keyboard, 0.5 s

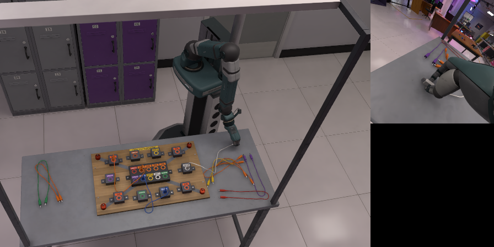R 472 1831 1384, 18 98 6, 32 0 -95, 0, tips 16 37 123, 16 57 123, 7 44 63. Base. Camera 1846, 8 77 63, 100 -10 0

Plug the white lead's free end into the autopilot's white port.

> d1 f1 s13 i2 e15 l12
